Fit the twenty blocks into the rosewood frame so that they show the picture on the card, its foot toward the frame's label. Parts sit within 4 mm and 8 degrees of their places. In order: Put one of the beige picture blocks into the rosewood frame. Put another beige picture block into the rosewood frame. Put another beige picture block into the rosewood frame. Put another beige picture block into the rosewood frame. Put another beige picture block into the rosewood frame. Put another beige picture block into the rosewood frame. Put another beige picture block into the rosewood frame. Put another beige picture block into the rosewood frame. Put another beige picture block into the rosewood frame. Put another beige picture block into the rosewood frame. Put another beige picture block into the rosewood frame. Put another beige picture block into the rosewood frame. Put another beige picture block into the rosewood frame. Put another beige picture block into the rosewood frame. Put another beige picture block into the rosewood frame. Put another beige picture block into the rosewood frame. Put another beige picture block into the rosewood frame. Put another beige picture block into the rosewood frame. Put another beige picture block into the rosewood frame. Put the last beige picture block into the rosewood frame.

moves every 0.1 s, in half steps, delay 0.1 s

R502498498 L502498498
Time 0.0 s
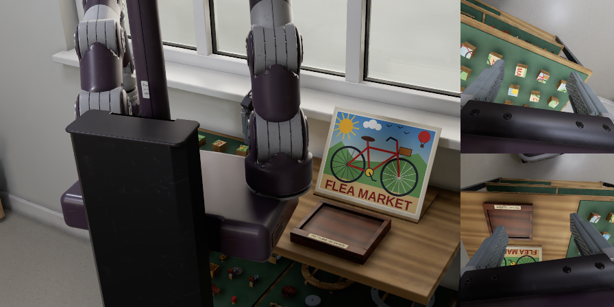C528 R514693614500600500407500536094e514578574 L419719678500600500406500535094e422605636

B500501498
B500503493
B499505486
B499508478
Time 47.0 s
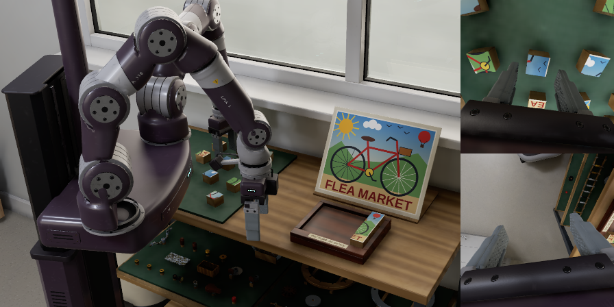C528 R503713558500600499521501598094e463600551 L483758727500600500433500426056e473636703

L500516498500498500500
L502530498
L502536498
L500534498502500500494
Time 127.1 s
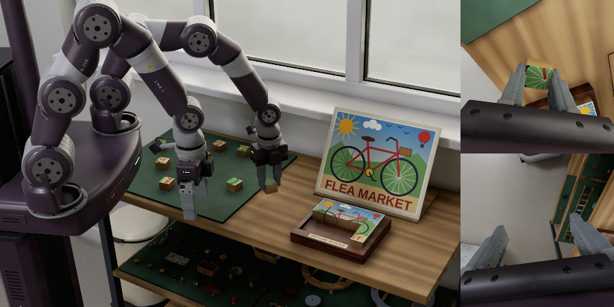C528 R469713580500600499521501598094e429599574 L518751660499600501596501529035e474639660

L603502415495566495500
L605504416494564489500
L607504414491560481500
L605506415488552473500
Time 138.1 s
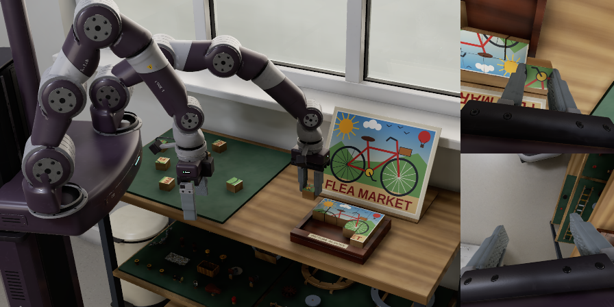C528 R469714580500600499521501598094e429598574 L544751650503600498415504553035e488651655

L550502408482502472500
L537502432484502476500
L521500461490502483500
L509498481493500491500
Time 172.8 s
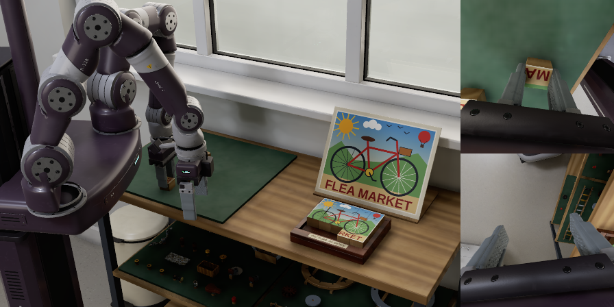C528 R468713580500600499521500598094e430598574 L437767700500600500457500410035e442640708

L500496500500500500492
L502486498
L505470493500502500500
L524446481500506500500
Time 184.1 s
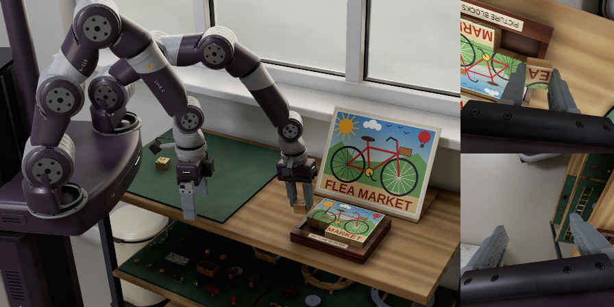C528 R469713580500600499521501598094e429599574 L537752634515599491414517548035e484642647

L525500464492506487500
L510498484495502493500
hold
hold
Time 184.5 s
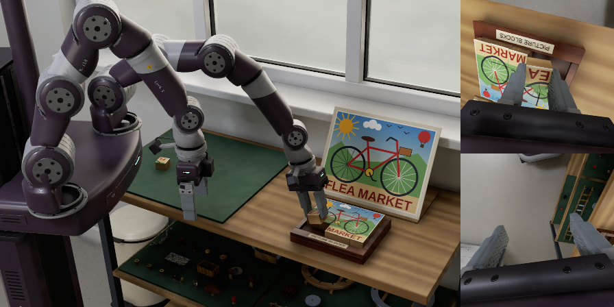C528 R469714580500600500521500598094e429599574 L544753625524596484419529552035e485645644

hold
L500508500
L502518502
L503520504
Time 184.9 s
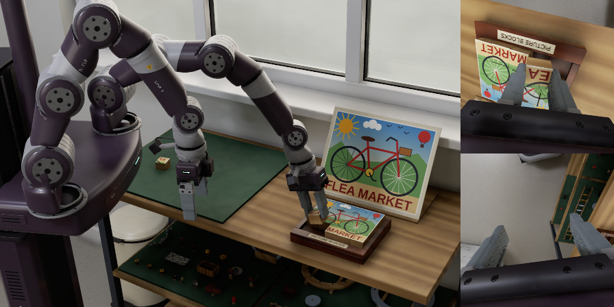C528 R468713580500600500521500598094e429599574 L545753624524596484420529552035e485646644

L503518504
L501516504
L498514502
L498514500
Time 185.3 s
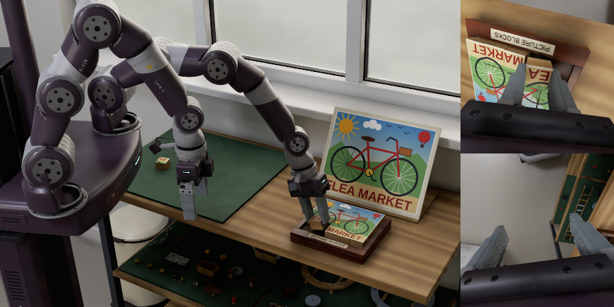C528 R469713580500600500521500598094e429599574 L545758625524596484420529552035e486650644

L498514498
L498510498
L498508500500500500513
hold
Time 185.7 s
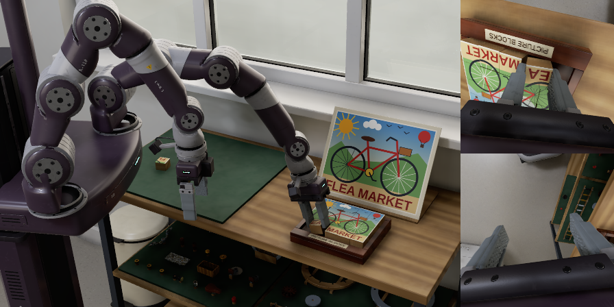C528 R469713580500600500521500598094e429599574 L545761625524596484420529552035e487653644

hold
hold
L500496498
L505496495
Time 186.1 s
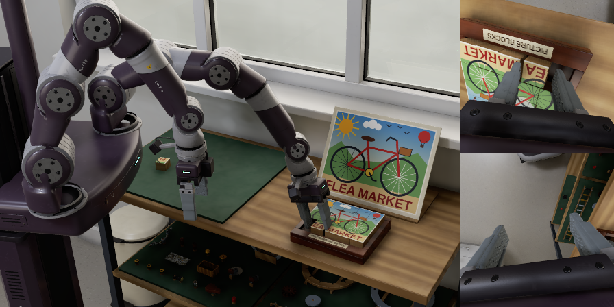C528 R468713580500600500521500598094e429599574 L545762625524596484419529552048e487654644

L511496492
L511496492
L507498493
hold
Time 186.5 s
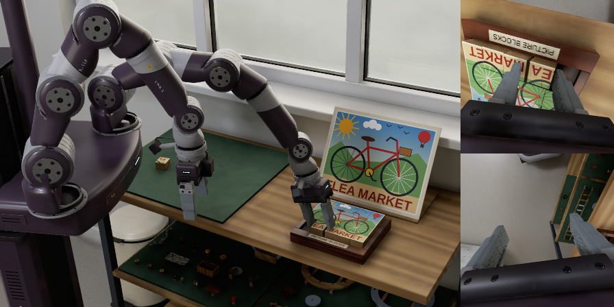C528 R469713580500600500521500598094e429599574 L547762624524596484419529552048e487655644

hold
hold
L496486501
L491472505
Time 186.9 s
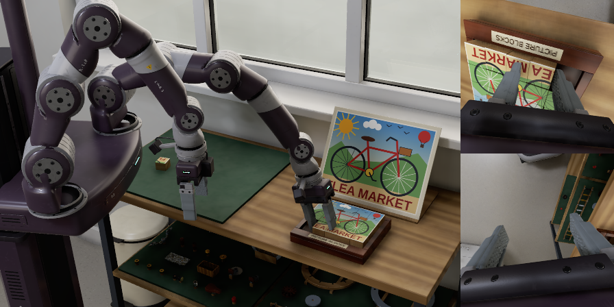C528 R468713580500600500521500598094e429599574 L548762624524596484419529552048e488655643

L484462512503500504500
L473460522505500509508
L451474541510500517500
L428490563516498524500
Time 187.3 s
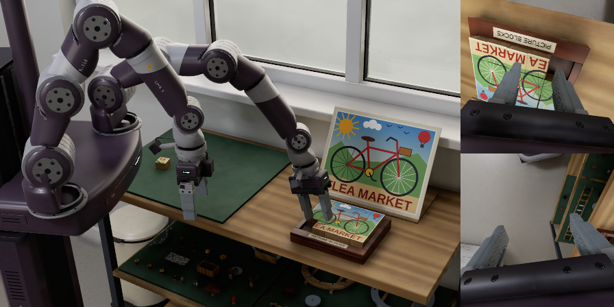C528 R468713580500600500521500598094e429599574 L545755626522597486419526552056e486648645

L410498579516496526500
L399500589516496524500
L398498591511496519500
Re500500500 L397498589508494511500e486460546
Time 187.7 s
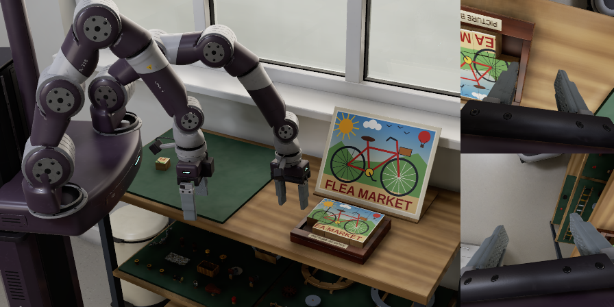C528 R469714580500600500521500598094e429599574 L527754643505600497415506552056e483640650

L397498589505494505500
L399498589503496504500
L401498587500496502500
L399498587500494502500
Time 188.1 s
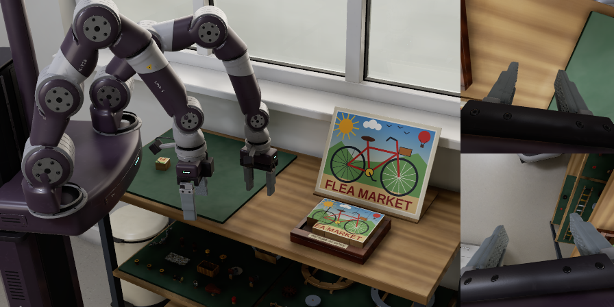C528 R468714580500600500521500598094e429599574 L506754662501600500413501549056e479631662

L399498589502494502500
L399500589502494502500
Re500500502 L401500587500494502500e446494578
Re502500500 L401498585500494502500e425498573
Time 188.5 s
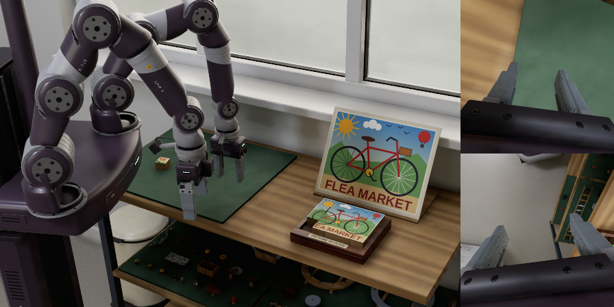C528 R468713580500600500521500598094e429599574 L485754682501600500411501545056e471628679

Re502500502 L401496587e408500565
Re502500502 L405498586500496500500e399504557
L405500586498494500500e405506558
L405502586500494500500e414508561
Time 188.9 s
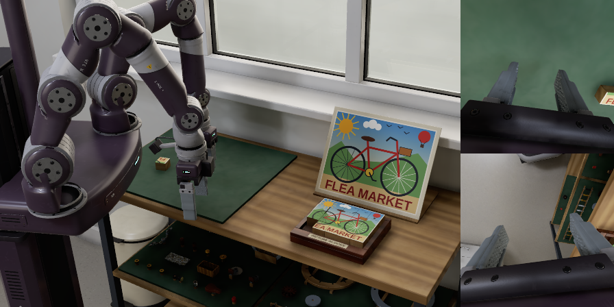C528 R468713580500600500521500598094e430599574 L463754702501600500409500542056e454628694

L401506589502494500500e420510564
Re500502500 L403512584500496502500e424516561
L414512575500496502500
L428510561
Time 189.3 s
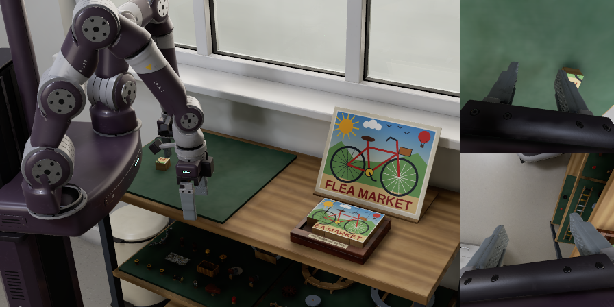C528 R468713580500600500521500598094e429599574 L443756721501600499408501538056e435630707

L451506541
L471502522
L487500510
hold
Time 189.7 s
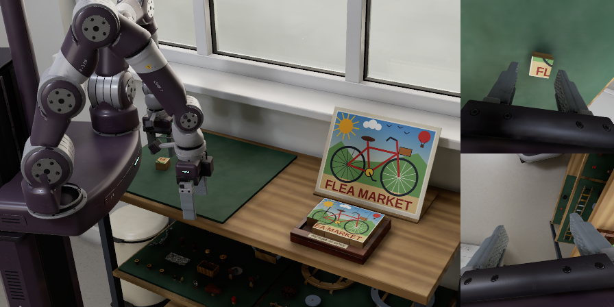C528 R468713580500600500521500598094e429599574 L432758731501600499407501537056e427633713

hold
hold
L498498498
L498506498
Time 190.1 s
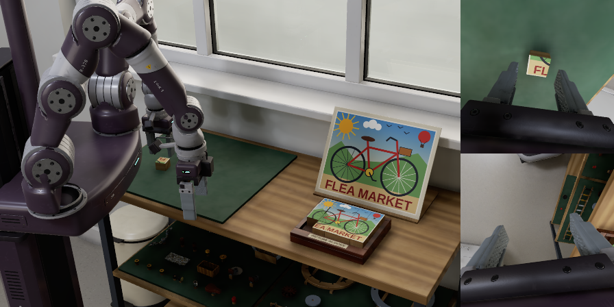C528 R468713580500600499521501598094e429599574 L431758731500600500407500537056e427633714

L498522500
L498532500
L498534498
L498526498502500500494
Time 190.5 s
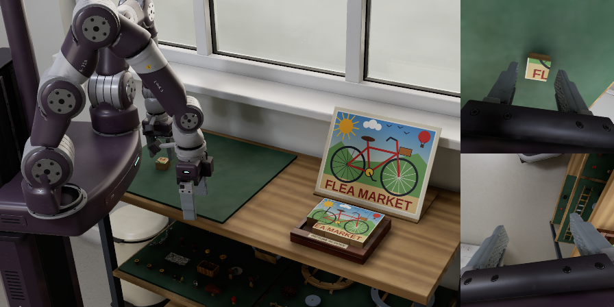C528 R468713580500600499521500598094e429599574 L431762732500600499407500537056e427637716

L498512498
hold
hold
L500498498500500500479
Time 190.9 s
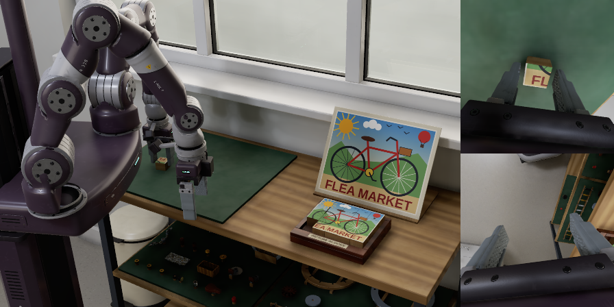C528 R468713580500600499521500598094e429599574 L431766732500600500407500537050e427640717

hold
hold
hold
L500492498500500500492
L501480496500502500500
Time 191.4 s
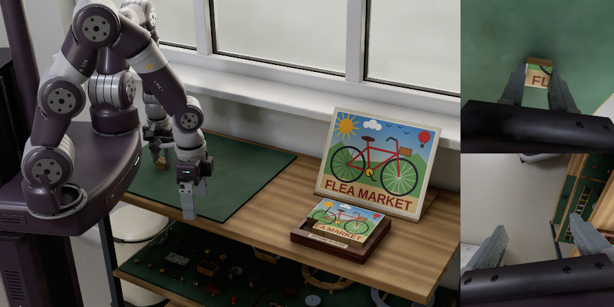C528 R468713580500600499521501598094e429599574 L431766732500600500407500537035e427640717

L510458486500510500500
L524434472500524500500
L544432455500542500500
L566450436498560500500
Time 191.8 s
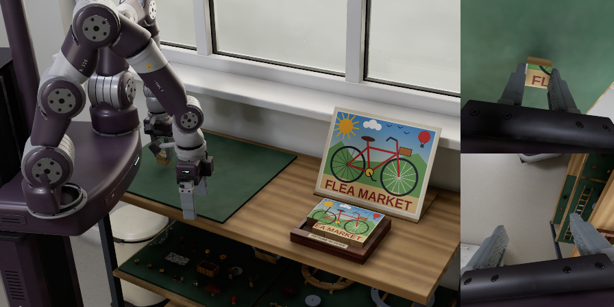C528 R468713580500600499521501598094e429599574 L434757729500600501411500545035e429632712

L580472420498574500500
L589490413498582498500
L592498410498586498500
L594500406498588498500
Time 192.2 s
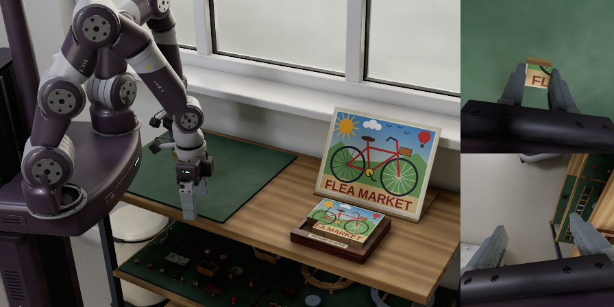C528 R468713580500600499521501598094e429599574 L451750713499600501446499584035e441625699

L594498406498586498500
L594498406498588498500
L596498406498588498500
L594500406496588499500
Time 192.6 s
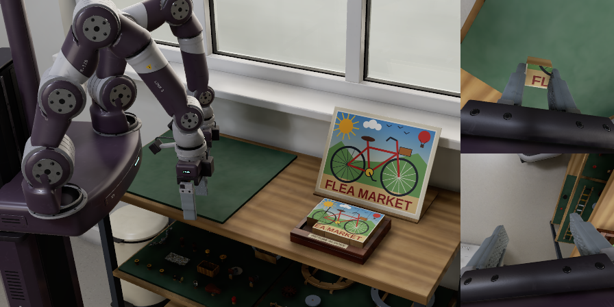C528 R469713580500600499521501598094e429599574 L471750693499600501509499600035e457625684

L594498408496588499500
L594498408498586498500
L596498406498588498500
L596500406496588499500
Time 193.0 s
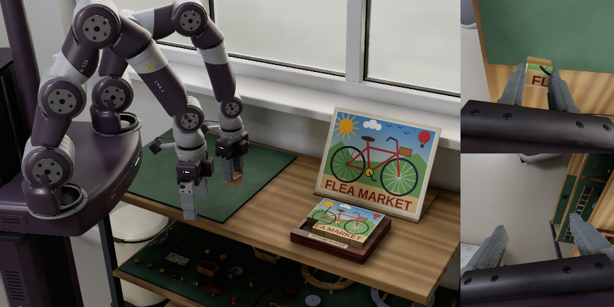C528 R469713580500600499521501598094e429599574 L492750673499600501568500573035e467628668

L596500406495588497500
L596502406495588495500
L596502408495586491500
L598504407494584485500
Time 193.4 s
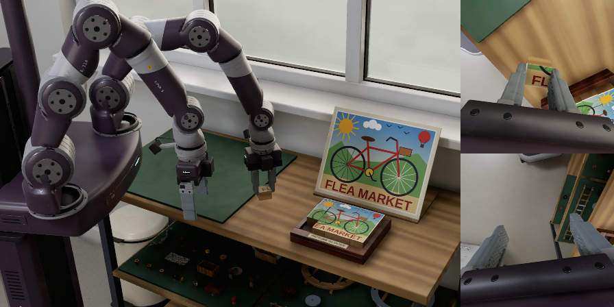C528 R469713580500600499521501598094e429599574 L513751652500600500599500515035e475634655

L591506412493578481500
L577504427493566479500
L557502446493548481500
L534500467496530486500
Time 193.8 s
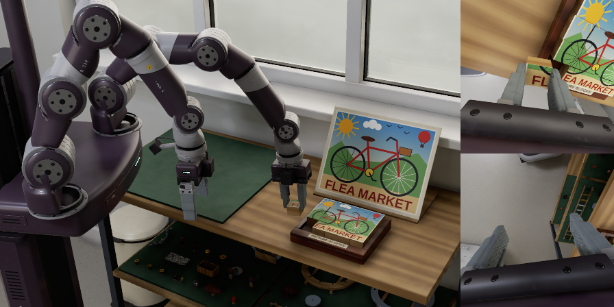C528 R469714580500600499521500598094e429599574 L532752634510599494590489459035e481643647

L516498484499514490500
L505498493499506496500
hold
hold
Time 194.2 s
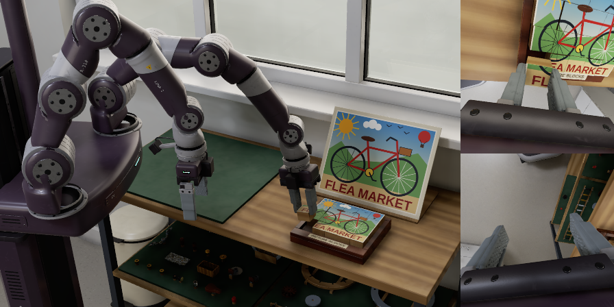C528 R468713580500600500521500598094e429599574 L537752629515598490583482446035e481645645

L500508502
L503518504
L505520503
L505520503
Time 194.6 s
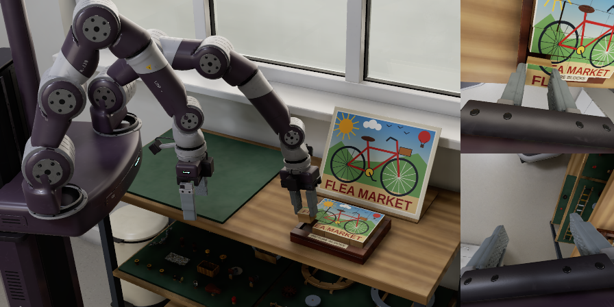C528 R468713580500600500521500598094e429599574 L538754629515598490582482446035e482647645

L504516501
L500514500
L498512500
L498512500
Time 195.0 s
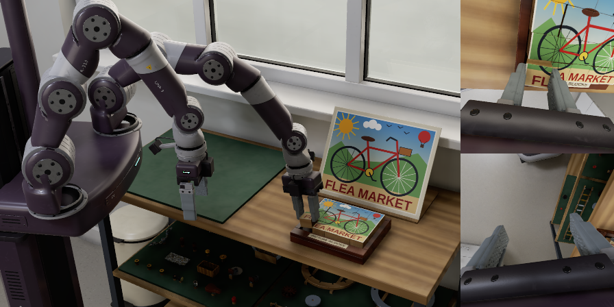C528 R468713580500600500521500598094e429599574 L539759630515598490582482446035e484651645

L498510500
L498508500500500498513
hold
L498498500500500500500
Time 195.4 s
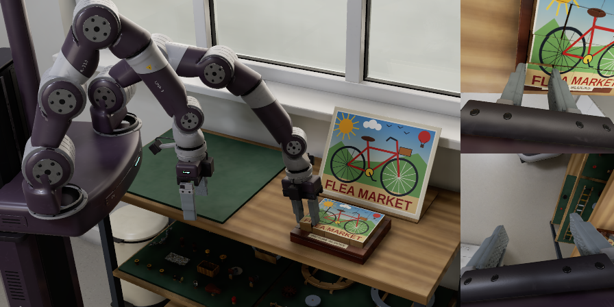C528 R469714580500600500521500598094e429599574 L539761630515598490582482446048e484653645

hold
L498498500
hold
hold
L498486500
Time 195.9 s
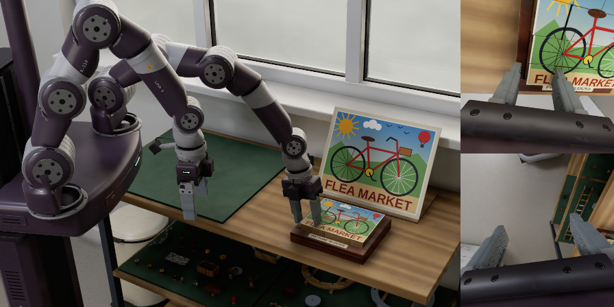C528 R469713580500600500521500598094e429599574 L539761630515598490582482446048e484653645

L494470503
L480442515503498504500
L464416531503494508540
L437412553506488513540
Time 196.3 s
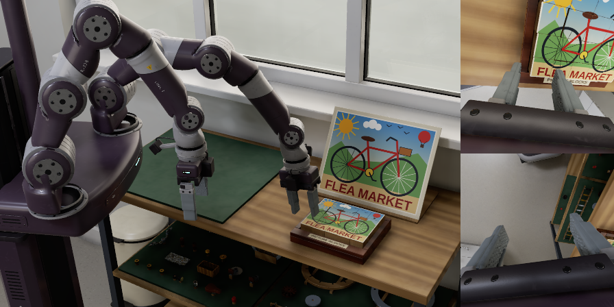C528 R469714580500600500521500598094e429599574 L536752632514599491583484447048e482647646

L414426575508484517535
L401454585509480519500
L399478587508476517500
L405492584506478511500
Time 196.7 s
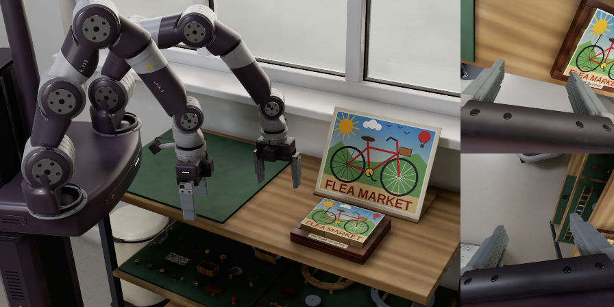C528 R468713580500600500521500598094e429599574 L518739649504600497591495458094e473629653

L417498572505484507500
L440498549503490504500
L465498527502494502500
L484498512
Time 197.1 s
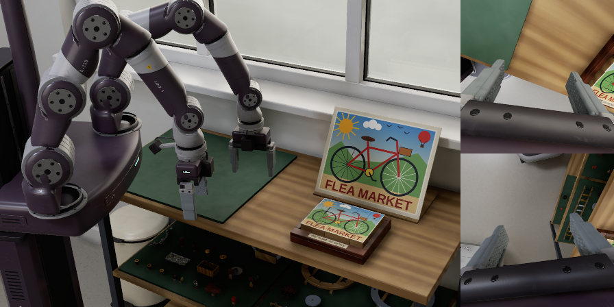C528 R468713580500600500521500598094e429599574 L503739662501600499595499468094e466622661

hold
L498498500
hold
hold
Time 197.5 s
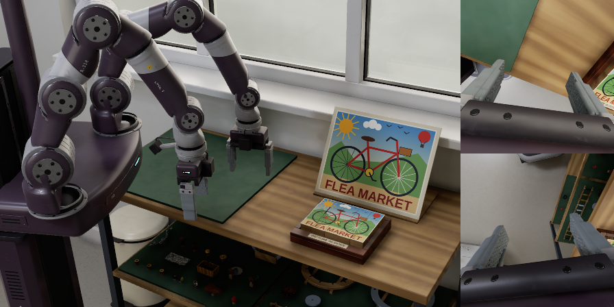C528 R469714580500600500521500598094e429599574 L502739663500600500595500469094e465622662

hold
hold
hold
hold
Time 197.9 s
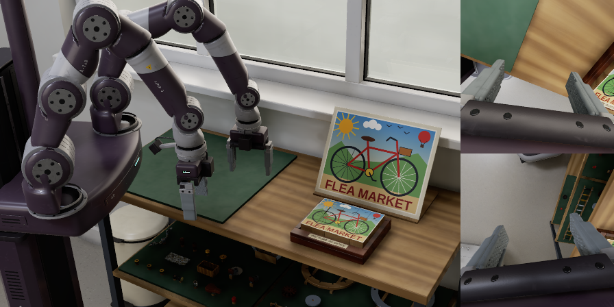C528 R469713580500600500521500598094e429599574 L502739663500600500595500469094e465622662

hold
hold
hold
hold
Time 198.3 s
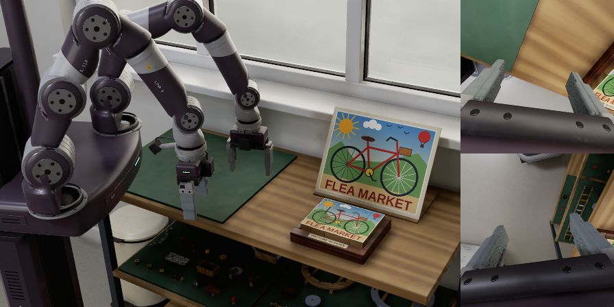C528 R469713580500600500521500598094e429599574 L502739663500600500595500469094e465622662

done
